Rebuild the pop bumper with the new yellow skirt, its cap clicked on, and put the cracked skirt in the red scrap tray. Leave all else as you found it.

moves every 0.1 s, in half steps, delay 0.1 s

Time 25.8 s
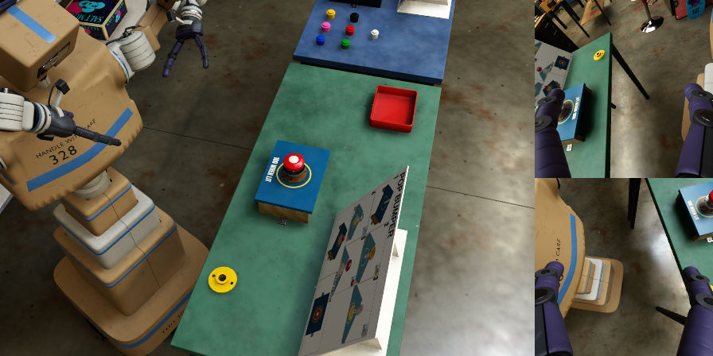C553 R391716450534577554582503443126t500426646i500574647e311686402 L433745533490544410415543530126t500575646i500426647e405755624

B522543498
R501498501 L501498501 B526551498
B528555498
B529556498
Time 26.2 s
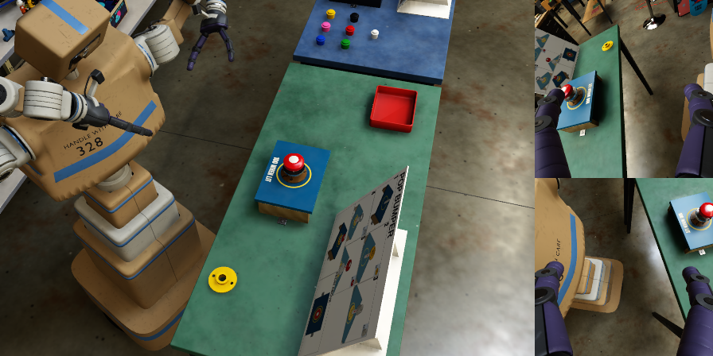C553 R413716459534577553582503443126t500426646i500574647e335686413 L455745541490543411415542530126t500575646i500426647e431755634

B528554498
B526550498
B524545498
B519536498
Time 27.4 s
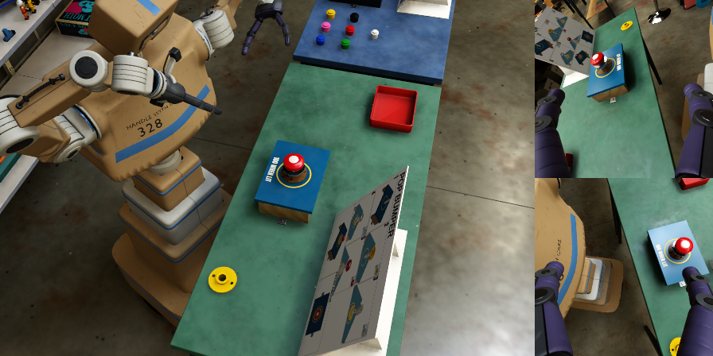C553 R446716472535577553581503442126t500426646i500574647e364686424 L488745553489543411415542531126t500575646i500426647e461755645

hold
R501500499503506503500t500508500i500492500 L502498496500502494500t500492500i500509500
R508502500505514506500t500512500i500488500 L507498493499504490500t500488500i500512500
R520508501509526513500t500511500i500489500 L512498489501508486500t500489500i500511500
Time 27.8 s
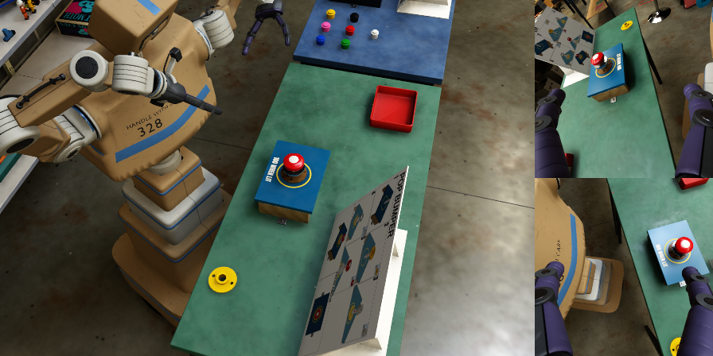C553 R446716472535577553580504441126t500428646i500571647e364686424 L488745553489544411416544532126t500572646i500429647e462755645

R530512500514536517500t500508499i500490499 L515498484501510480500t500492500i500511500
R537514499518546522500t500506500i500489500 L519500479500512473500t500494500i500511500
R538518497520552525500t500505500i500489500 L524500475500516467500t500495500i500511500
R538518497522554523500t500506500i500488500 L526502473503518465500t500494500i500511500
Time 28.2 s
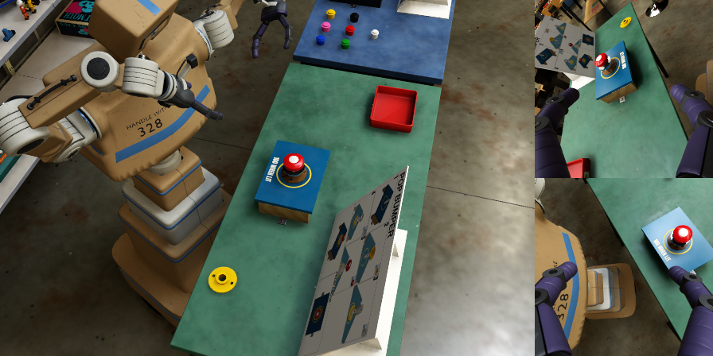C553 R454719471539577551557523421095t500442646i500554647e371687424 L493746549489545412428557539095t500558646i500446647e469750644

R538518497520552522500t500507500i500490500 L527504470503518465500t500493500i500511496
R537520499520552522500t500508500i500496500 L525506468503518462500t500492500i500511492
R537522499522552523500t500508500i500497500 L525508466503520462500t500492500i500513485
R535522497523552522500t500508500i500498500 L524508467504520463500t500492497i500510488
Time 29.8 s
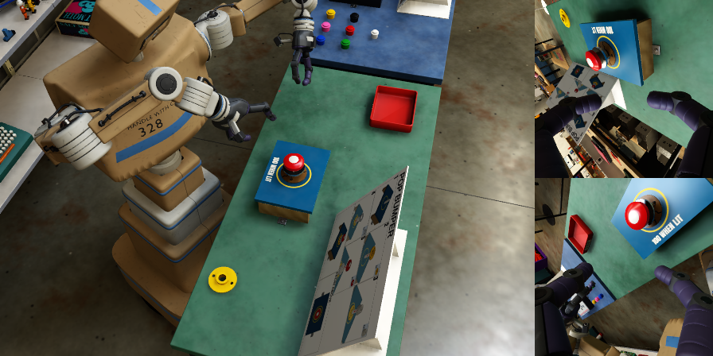C553 R484741469554578533422560486067t500458646i500542646e396699425 L513758523494569428539568562044t500531631i500470631e507738619

R520530501526554517500 L508514473511524465500e524480458
R517530501528554515500 L508514473511526468500e520476463
R517530501528554515500 L507516475512526469500e517474462
R515530502526552514500 L505514476512526469500e515476467
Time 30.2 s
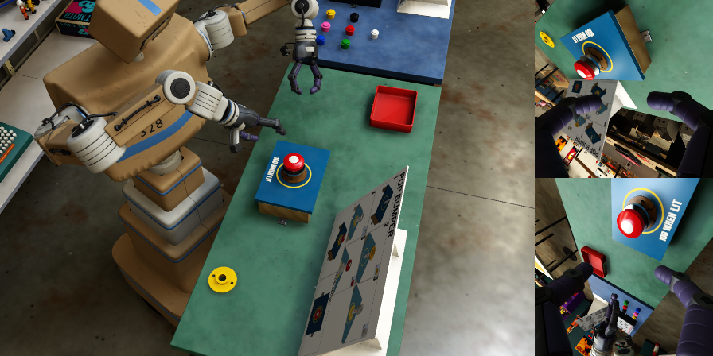C553 R489748469556579527418548529067t500458646i500542646e401704426 L516762518499576435566550557044t500531630i500470631e512734610

R515530502528554512500 L505512476511528468500e513476466
R513530502528554512500 L505512476511528468500e508470468
R510532502528554512500 L506512478512526469500e507468469
R508530503528554512500 L506512480512524472500e505470470
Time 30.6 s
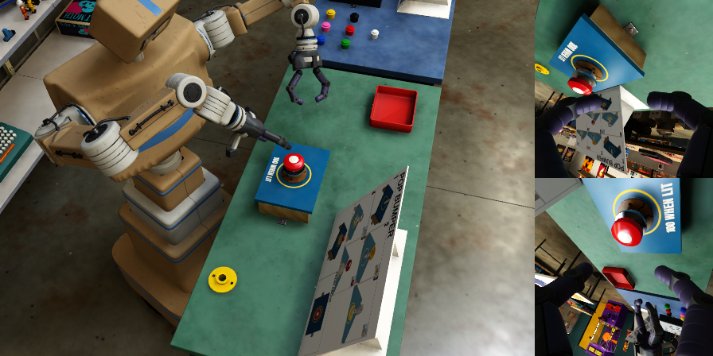C553 R493755469557580521433530568067t500458646i500542646e407708428 L518766513504581441585528544044t500531630i500470631e515728603

R508530503529554511500 L503510483511524474500e504474472
R507528504525550509500 L501506486509520478500e502478476
R506526503521544508500 L501504486508516482500e501478480
R503516503515530505500 L499504490505512487500e498482486
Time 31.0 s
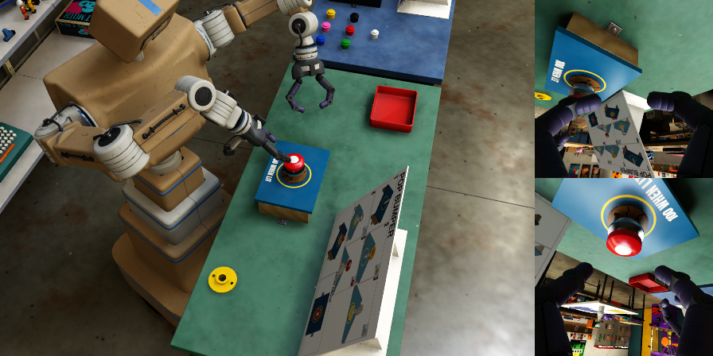C553 R495763470557581515463509593067t500458646i500542646e411713430 L519769509510584447595508530044t500531630i500470631e516722597

R499508501511520503500 L499502493505510490500e499486490
hold
hold
R497498500500500500500
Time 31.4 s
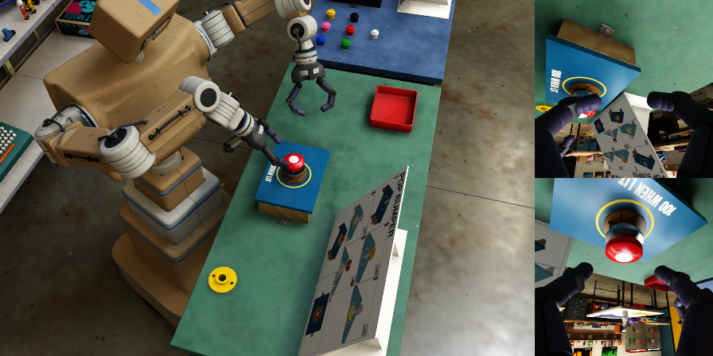C553 R496765470557581512479500598067t500458646i500542646e413715431 L520770508512585449597500523044t500531630i500470631e515719595

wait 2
R496498501
L496494501
L494494500
hold
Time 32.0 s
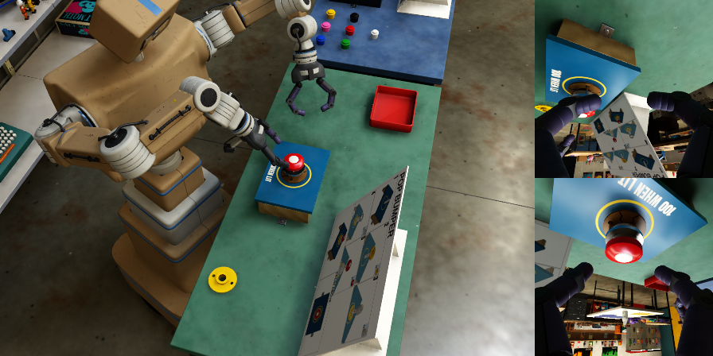C553 R496765470557582512479500598067t500458646i500542646e413715431 L520770508512585449597500523044t500531630i500470631e515719595

hold
hold
R506506503 L496496501
R517518503
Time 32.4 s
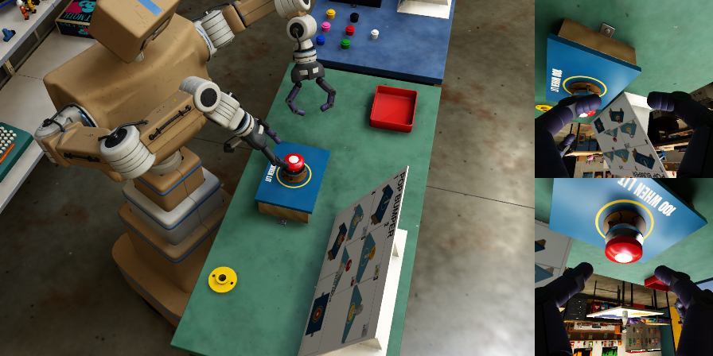C553 R496766470557582512479500598067t500458646i500542646e413715431 L520770508512585449597500523044t500531630i500470631e515719595

R530534505
R535544508
R524542505500502497500
R507530502
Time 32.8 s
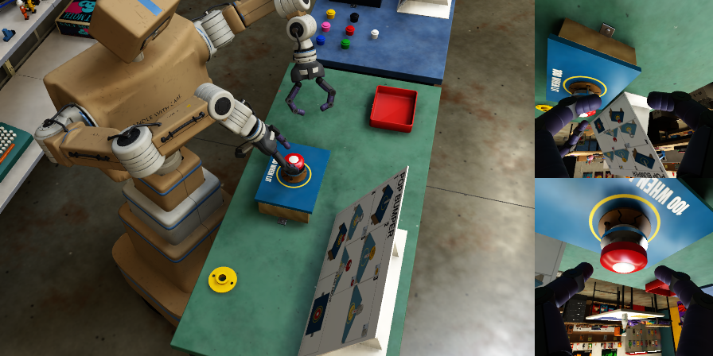C553 R503774472556582513479500598067t500458646i500542646e417719435 L520770508512585449597500523044t500531630i500470631e515719595

R497516500
hold
hold
R497498500
hold
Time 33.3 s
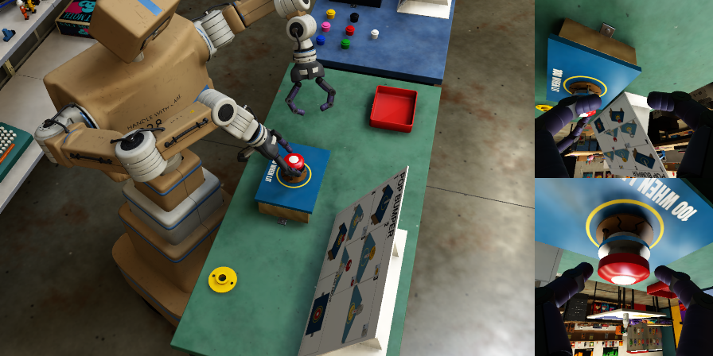C553 R504777472557581512479500598067t500458646i500542646e418722435 L520770508512585449597500523044t500531630i500470631e515719595

hold
R494496500
hold
R494496500
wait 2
Rt500505500i500495500
hold
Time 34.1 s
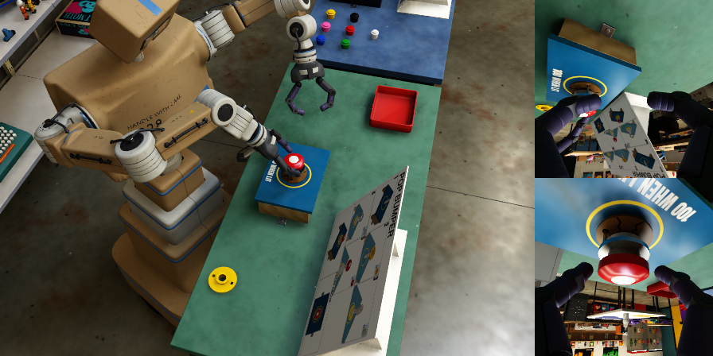C553 R503777472557581512479500598067t500458646i500542646e418722434 L520770508512585449597500523044t500531630i500470631e515719595

Rt500505500i500495500
Rt500505500i500495500
Rt500505500i500495500
Rt500502500i500495500
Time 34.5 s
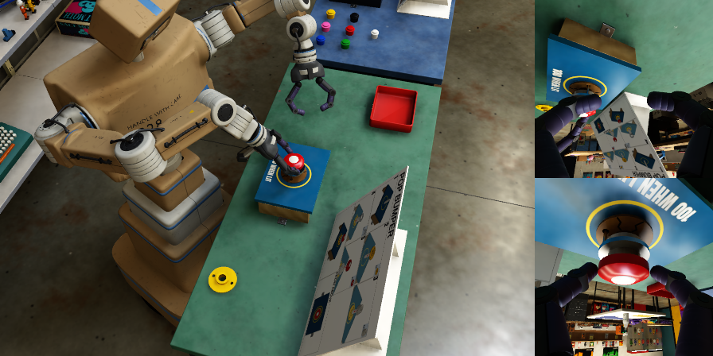C553 R503777472557581512479500598056t500464646i500536647e418722434 L520770508512585449597500523044t500531630i500470631e515719595

Ri500499500
Rt500513497i500482496
Rt500526492i500465488
Rt500534487i500454479
R497494500
R497490500t500534487i500454479
R497482500
R496470501
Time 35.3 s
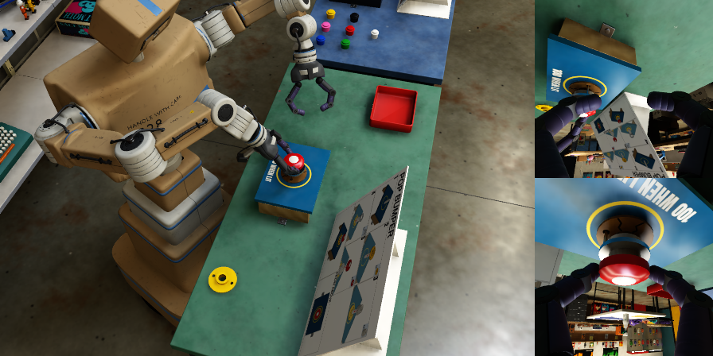C553 R503777472557581512479500598048t500468645i500533646e418722435 L520770508512585449597500523044t500531630i500470631e515719595

R493470498500498500500
R478474482500494500500
R459480465500488500500
R437494450500482500500e452500430
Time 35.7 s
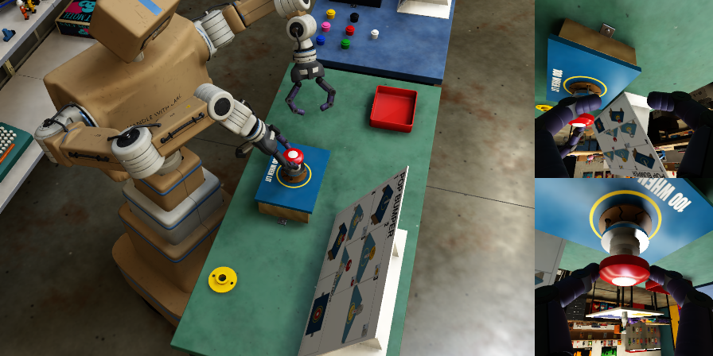C553 R502772471557581513478500597048t500468645i500533646e416719433 L520770508512585449597500523044t500531630i500470631e515719595

R428510444500478500500
R433532445500480500500
R446550457501484501500
R470560476500490503500
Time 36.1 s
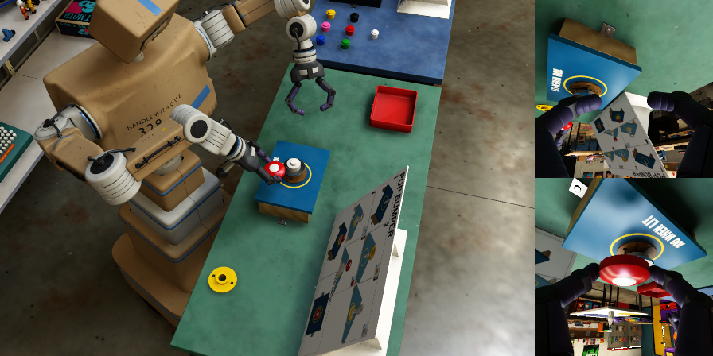C553 R488775458555581521463500593048t500468645i500533646e402724414 L519770508512585449597500523044t500531630i500470631e515719596

R488558492
R496544501
R497526500
R497510500
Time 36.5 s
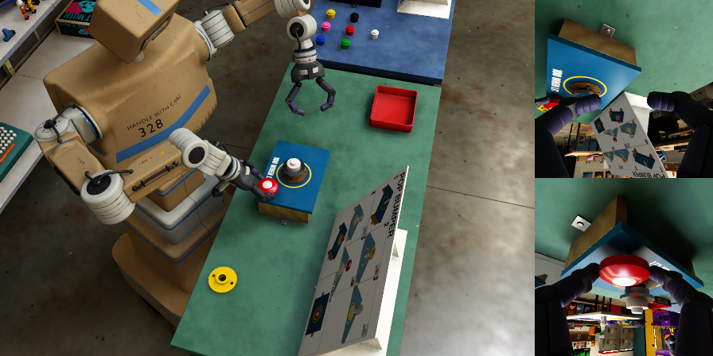C553 R485786457553581523460500592048t500468645i500533646e402730412 L520770508512585449597500523044t500531630i500470631e515719596

hold
hold
R497496500t500525492i500463487
R497494500t500509498i500486497
Rt500499500i500501500
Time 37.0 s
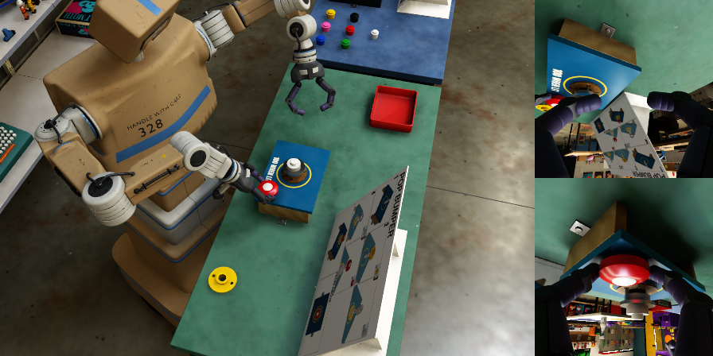C553 R485787457553581523460500592049t500468645i500533646e402731412 L520770508512585449597500523044t500531630i500470631e515719596

R497492500t500497500i500503500
R497484500t500495500i500504500
R498474504500502500500t500494500i500505500
R508462520500508500500
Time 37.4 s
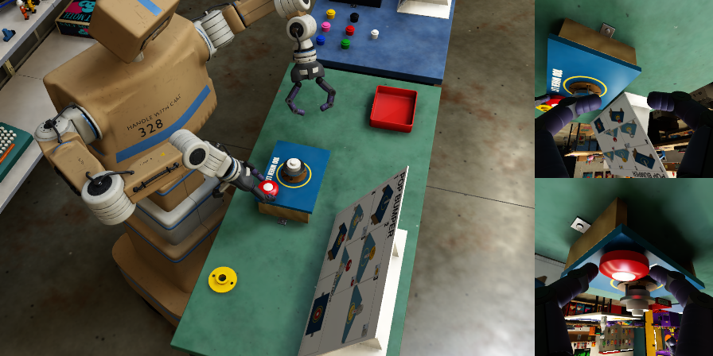C553 R486785457553581523461500592057t500463645i500537646e402730412 L520770508512585449597500523044t500531630i500470631e515719596

R520454542500516500500t500498500i500502500
R536458559500524500500
R547470565499526499500
R555486550499518499500
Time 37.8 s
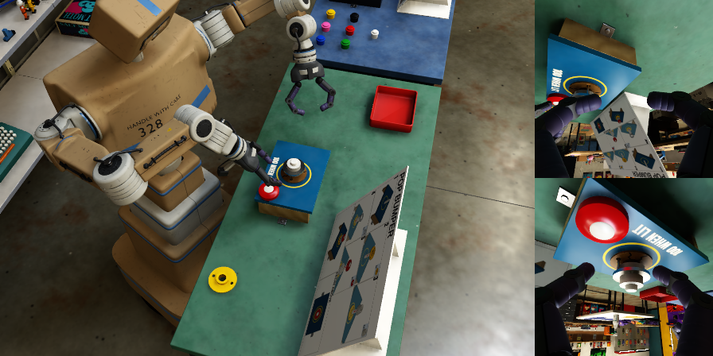C553 R493777468556582514475500597063t500460646i500540646e412722425 L520770508512585449597500523044t500531630i500470631e515719596

R554498529
R539508510501502499500
R525510504
R510506502
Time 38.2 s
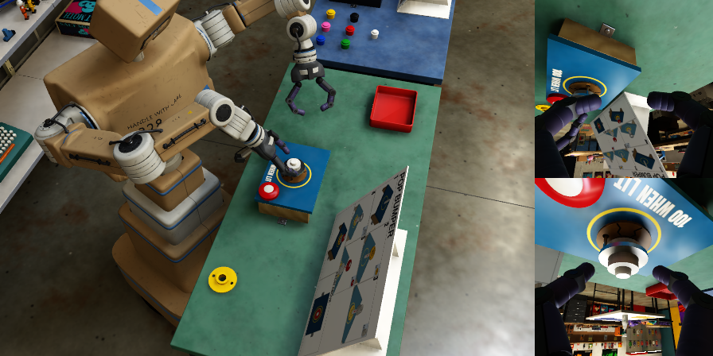C553 R502778472556582513479500598063t500460646i500540646e417722433 L520770508512585449597500523044t500531630i500470631e515719595

hold
hold
hold
R499498499
R499500499
